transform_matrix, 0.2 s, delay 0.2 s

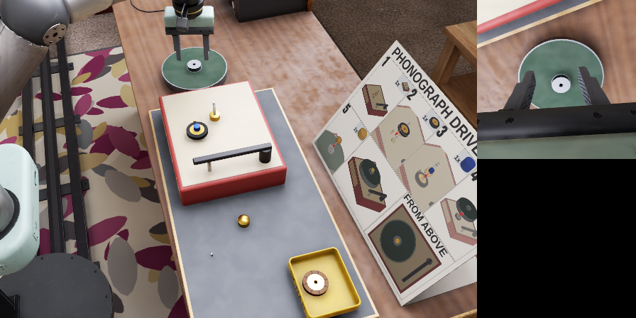R 577 248 913, -1 -1 -100, -97 26 0, 56. Base. Camera 433 -662 1628, 17 61 -78, 96 -28 0
matrix: -0.257 -0.966 -0.006 0.577 -0.966 0.257 -0.007 0.248 0.008 0.004 -1.000 0.913; gripper: 0.056
base: 0.000 0.000 0.000

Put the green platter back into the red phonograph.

matrix: -0.256 -0.967 -0.003 0.587 -0.967 0.256 -0.004 0.303 0.005 0.002 -1.000 0.886
